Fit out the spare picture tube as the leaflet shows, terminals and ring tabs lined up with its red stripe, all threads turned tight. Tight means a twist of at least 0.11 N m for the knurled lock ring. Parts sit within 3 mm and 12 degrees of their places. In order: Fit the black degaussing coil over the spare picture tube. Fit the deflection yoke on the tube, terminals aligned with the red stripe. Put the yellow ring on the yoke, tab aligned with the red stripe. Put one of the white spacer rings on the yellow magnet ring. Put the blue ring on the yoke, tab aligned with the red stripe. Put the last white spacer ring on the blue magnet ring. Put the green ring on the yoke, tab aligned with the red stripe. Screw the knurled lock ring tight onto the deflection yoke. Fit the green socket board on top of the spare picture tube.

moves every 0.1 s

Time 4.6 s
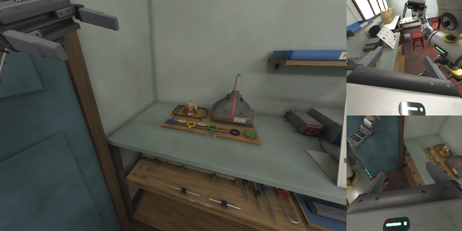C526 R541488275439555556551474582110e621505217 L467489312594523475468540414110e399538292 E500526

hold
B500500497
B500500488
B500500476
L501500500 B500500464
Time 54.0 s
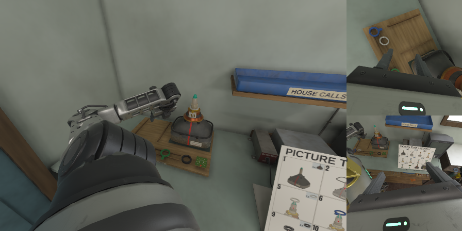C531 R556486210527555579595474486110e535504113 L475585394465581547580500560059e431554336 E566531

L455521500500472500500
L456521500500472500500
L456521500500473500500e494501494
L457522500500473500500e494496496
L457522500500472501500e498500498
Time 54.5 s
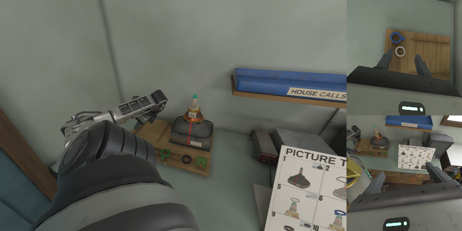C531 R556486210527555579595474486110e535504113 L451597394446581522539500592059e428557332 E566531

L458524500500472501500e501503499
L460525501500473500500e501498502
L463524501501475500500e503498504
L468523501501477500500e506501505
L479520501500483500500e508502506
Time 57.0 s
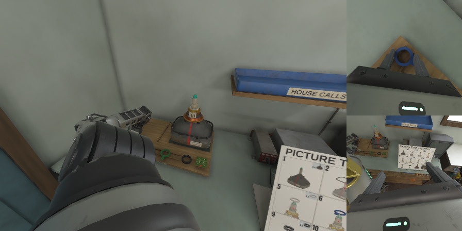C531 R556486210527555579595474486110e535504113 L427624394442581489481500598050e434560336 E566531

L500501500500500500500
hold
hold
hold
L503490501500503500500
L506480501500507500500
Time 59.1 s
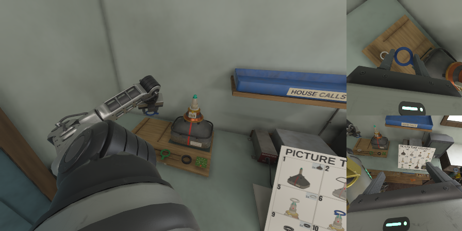C531 R556486210527555579595474486110e536504113 L467579402484581557596500527050e424558327 E566531

L532476505500529500500
L533476505500529500500
L533477505500530500500
L533478505500530500500
L534479505500529500500
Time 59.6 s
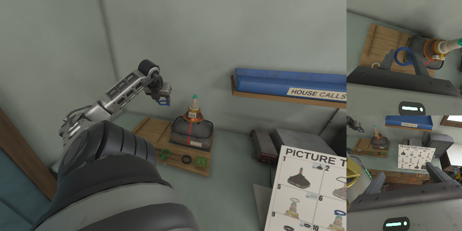C531 R556486210527555579595474486110e536504113 L486564405520581555594500467050e428555333 E566531

L535480505500529500500
L535480505500530500500
L535482505500530500500
L536484505500529500500
L537486506500529500500
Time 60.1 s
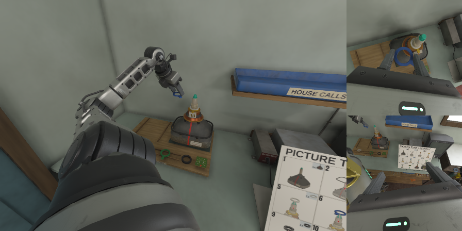C531 R556486210527555579595473486110e536504113 L506554408546581536563499422050e437546343 E566531

L538489506500529500500
L536495505501528499500
L533501504501526499500
L525507503500520500500
L516509502500513500500
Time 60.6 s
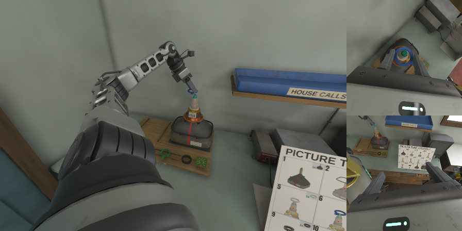C531 R556486210527555579595473486110e536504113 L523552410558581513522499403050e449532352 E566531

L507507501500506500500
hold
L500500500
hold
L501501500
L502507498500502500500
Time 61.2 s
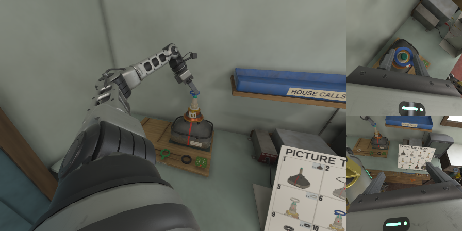C531 R556486210527555579595474486110e535504113 L526554411558581508514499401050e451530352 E566531

L503515496501503499500
L502522497
L500526499
L500526500
L500523500
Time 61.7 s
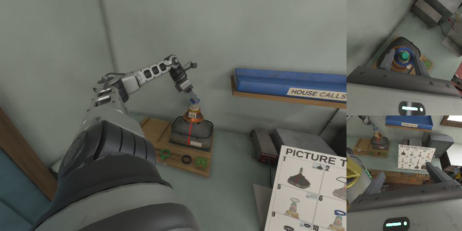C531 R556486210527555579595474486110e536504113 L527564410559580507512500401050e449533351 E566531

L500519500
L499515500
L500513500
L500511500
L500507500
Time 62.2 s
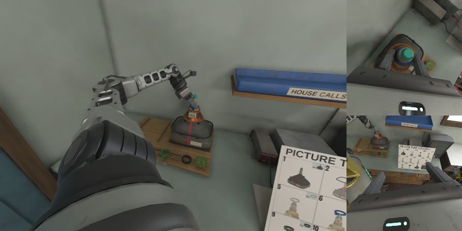C531 R556486210527555579595473486110e535504113 L527573410559580507512500401050e448534351 E566531

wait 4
L500501500
hold
hold
L500501500500500500512
hold
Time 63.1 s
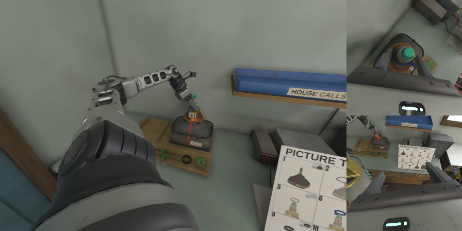C531 R556486210527555579595474486110e535504113 L526575410559580507512500401062e448535351 E566531

hold
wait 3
L494493499
L486487498
L470491496
L456500494500499501500
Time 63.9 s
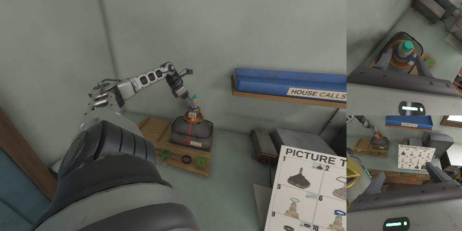C531 R556486210527555579595474486110e535504113 L520571409559580507512500401062e444539349 E566531

L451508493499494502500
L453513493499488503500
L456516493499484504500
L458518494499483504497
L460519495498482504500
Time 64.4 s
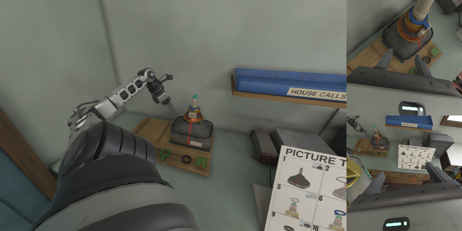C531 R556486210527555579595474486110e536504113 L495578405552583518533500406059e431553336 E566531

L461520495498482504500e486520477
L462521494498482504500e488520477
L463523494498482504500
L463524494497482504500
L463525495497482503500
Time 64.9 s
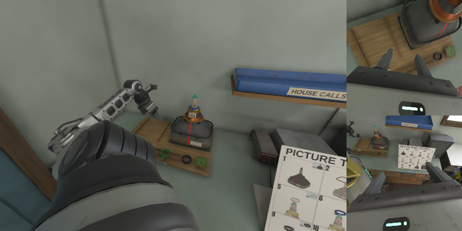C531 R556486210527555579595473486110e535504113 L475590402538588530563500422059e423562323 E566531

L463526495497481503500e496517479
L464526494497481503500e500520480
L466528494496482503500e499515482
L466529495496482503500
L469529495496483503500
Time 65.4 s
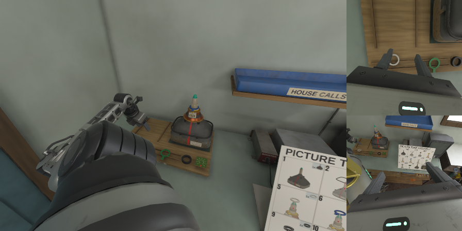C531 R556486210527555579595474486110e536504113 L455605399521591535586499449059e422570313 E566531

L473528496497484502500
L482524497498488501500
L490518498498492501500
L495510499
hold
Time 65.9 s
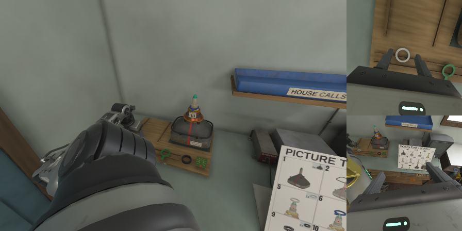C531 R556486210527555579595474486110e536504113 L446616397512593534594500466059e422572309 E566531

L500500500
hold
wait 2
L501511501
L502522501501500499500
L501524500
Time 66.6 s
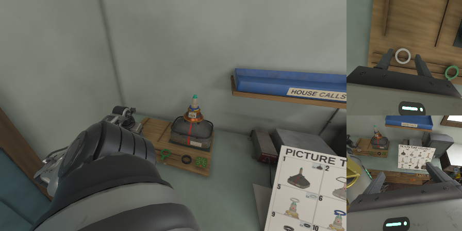C531 R556486210527555579595474486110e535504113 L447620398513593534594499466059e423574309 E566531

L500519500
L500511500
hold
hold
L500500500500500500460
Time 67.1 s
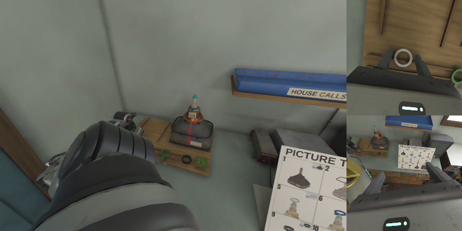C531 R556486210527555579595474486110e536504113 L447626398513593535594499466059e424576308 E566531

L500500500500500500460
L500500500500500500460
L500500500500500500490
L500500500500500500490
L500500500500500500490
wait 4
L503488500
L507475501501500500500
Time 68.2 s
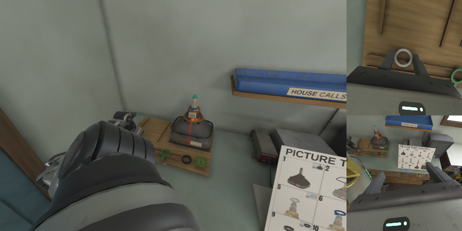C531 R556486210527555579595473486110e536504113 L447624397513593535594499466047e423575308 E566531

L514463503502500500500
L520457504502500499500e500494510
L526454505503500499500
L530454505503500499500
L533455505503500499500
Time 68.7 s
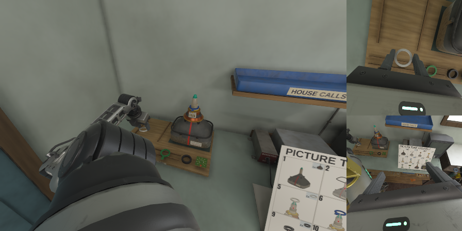C531 R556486210527555579595473486110e535504113 L457604399514591539594500466047e423571314 E566531

L534457506503500498500
L535459507503500498500
L537459507503500499500
L538460506504500499500
L539461506504500499500
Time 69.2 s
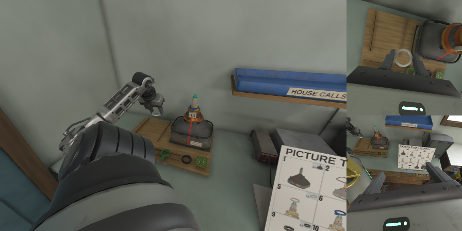C531 R556486210527555579595473486110e535504113 L476580403516588544594500466047e429563329 E566531

L539463507503500499500
L541464507503500498500
L542466507504500498500
L543467507504500499500
L545470508503500499500
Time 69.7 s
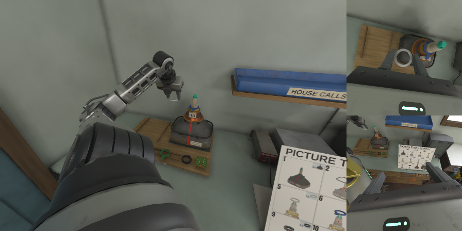C531 R556486210527555579595473486110e535504113 L500559407518584551594500467047e439549344 E566531

L548475509503500498500
L548485508503500498500
L544494507503500499500
L532504505503500499500
L519509503
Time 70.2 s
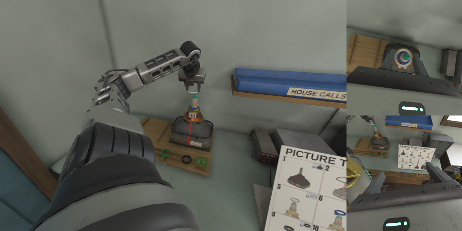C531 R556486210527555579595473486110e535504113 L522552411519582555595500467047e451530352 E566531

L507508501
hold
L500501500
hold
L500502500
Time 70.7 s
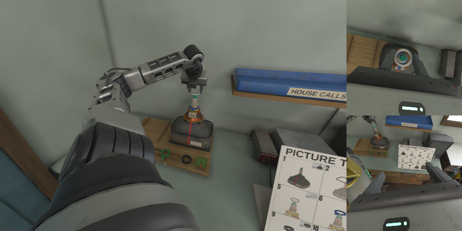C531 R556486210527555579595473486110e535504113 L526555411520581555594500467047e452530352 E566531

L501509501
L502518502
L501526501
L500530500
L500527500
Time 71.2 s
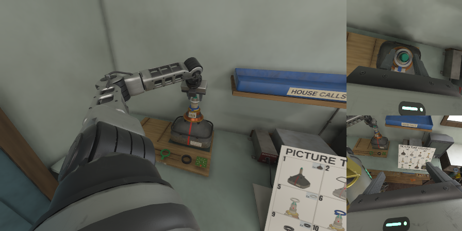C531 R556486210527555579595474486110e535504113 L526566412519581555595500467047e451532352 E566531

L500521500
L500517500
L500514500
L500508500
hold
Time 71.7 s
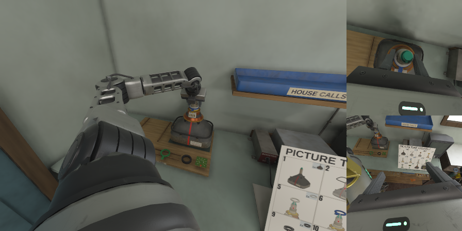C531 R556486210527555579595474486110e535504113 L526573412519581555595500467047e450533352 E566531

hold
hold
L500500500500500500512
hold
hold
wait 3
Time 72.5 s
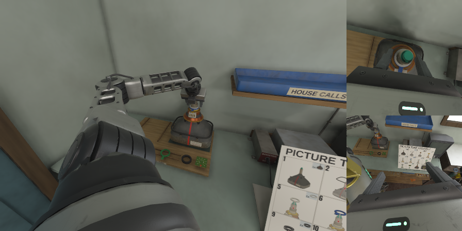C531 R556486210527555579595474486110e535504113 L526574412519581555595500467059e450533352 E566531

L498493495
L494487488
L486492475500502500500e480519490
L477504464500504500500
L471515462500505501500
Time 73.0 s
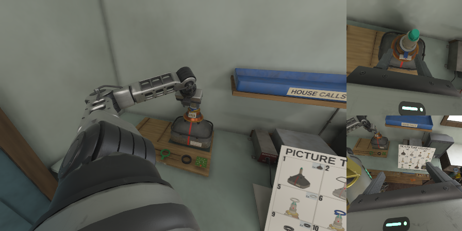C531 R556486210527555579595474486110e535504113 L519572400522581555593500464059e442541347 E566531

L469523465500505501500
L468530470499506500500e468533465
L468535473499506500500e468532459
L469537476499506501500e475535456
L471539478499506501500e478532453
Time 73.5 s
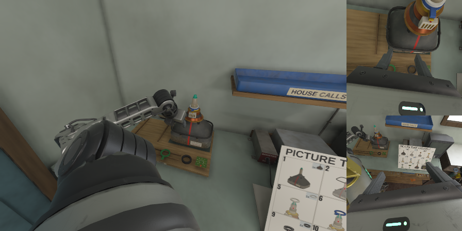C531 R556486210527555579595474486110e536504113 L502589384527581552589500454059e426561327 E566531

L471541481499506500500e482529450
L472543483499506500500e486525451
L476542486499505501500e489516458
L480539490499505501500e495513465
L487531494e501516473
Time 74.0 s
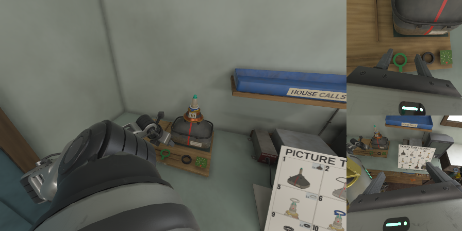C531 R556486210527555579595474486110e536504113 L490609377531582548584500445059e419573303 E566531

L494521496500502500500e503513484
L498510498
L499503500
hold
hold
L500511500
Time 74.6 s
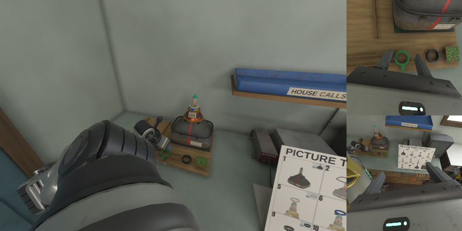C531 R556486210527555579595473486110e535504113 L488615376532582547583500444059e420576299 E566531

L500521500
L500524500
L500519500
L500511500
hold
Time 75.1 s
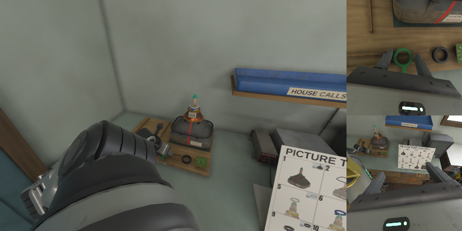C531 R556486210527555579595474486110e535504113 L488624376532582547583500444059e422579297 E566531

hold
L500500500500500499460
L500500500500500499460
L499500500500500500460
L499500500500500501490
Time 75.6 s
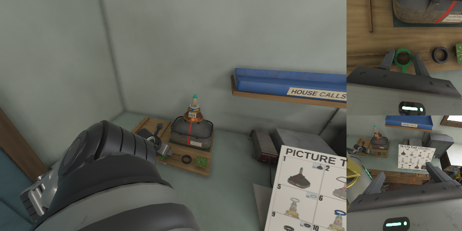C531 R556486210527555579595474486110e535504113 L488624376532582547583500444050e422579297 E566531

L500500500500500500490
L500500500500500500490
L500500500
hold
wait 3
L501488501
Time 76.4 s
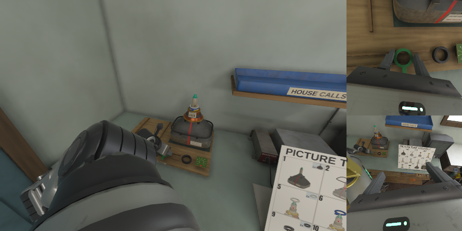C531 R556486210527555579595474486110e535504113 L488624376532582547583500444050e422579297 E566531

L503475503
L507462506
L510455510500499500500
L513451513
L515451514500499500500
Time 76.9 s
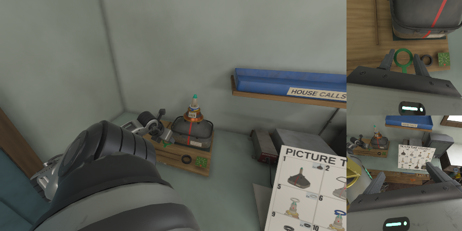C531 R556486210527555579595474486110e535504113 L492604380532582548583500445050e422575307 E566531

L517451515500499500500e510484539
L517451516500499500500e512481540
L518452517500499500500e515479541
L519453518500499500500
L520454519500499500500
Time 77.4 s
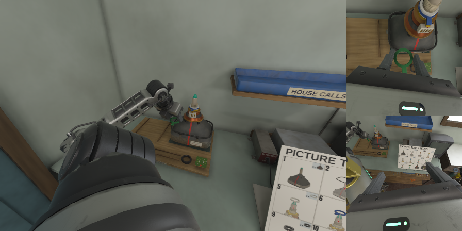C531 R556486210527555579595473486110e535504113 L502578389531582548584500446050e430564329 E566531

L521455520500499500500
L522456521
L524457522501499500500
L526460524501498500500
L528466526
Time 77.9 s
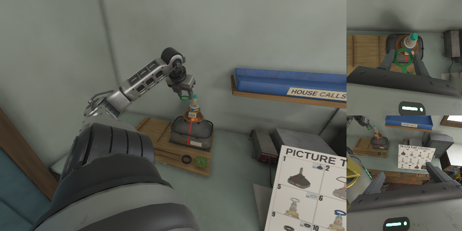C531 R556486210527555579595473486110e535504113 L514555401529582549585500448050e442545346 E566531

L529482527
L527499526
L519512518
L509515509
L503511503
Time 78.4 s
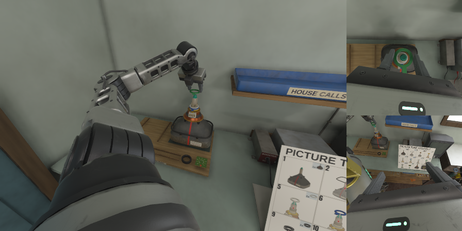C531 R556486210527555579595473486110e535504113 L526553412529582549586500448050e450532352 E566531

L500505501500499500500
hold
hold
L502508499
L503517499
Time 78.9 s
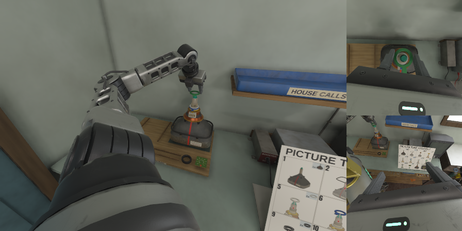C531 R556486210527555579595473486110e535504113 L526556412529582549586500449050e450532352 E566531

L502525499500501499500
L501528499
L500527500
L500522500
L500517500
